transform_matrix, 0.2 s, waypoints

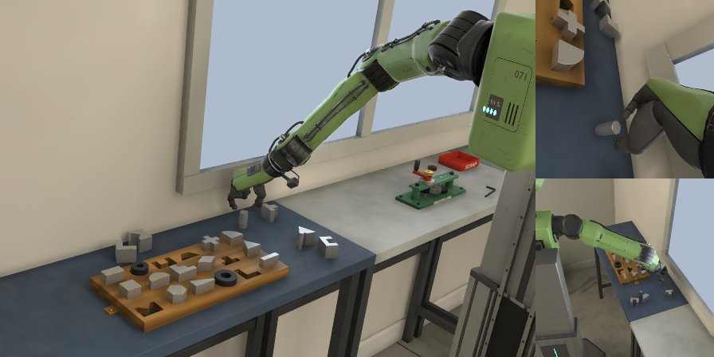R 222 -651 62, -18 -33 -93, 90 -44 -2, 20, tips 15 22 124, 15 71 125, 6 43 74, -10 41 66. Camera 1037 739 786, -50 -79 -37, -86 49 12
matrix: 0.402 0.898 -0.177 0.222 0.837 -0.439 -0.327 -0.651 -0.371 -0.016 -0.928 0.062; gripper: 0.020; thumb: 0.015 0.022 0.124; index: 0.015 0.071 0.125; middle: 0.006 0.043 0.074; ring: -0.010 0.041 0.066

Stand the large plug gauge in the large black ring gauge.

matrix: 0.398 0.902 -0.170 0.222 0.839 -0.432 -0.332 -0.649 -0.372 -0.011 -0.928 0.047; gripper: 0.009; thumb: 0.016 0.028 0.123; index: 0.016 0.066 0.124; middle: 0.006 0.043 0.073; ring: -0.010 0.041 0.065
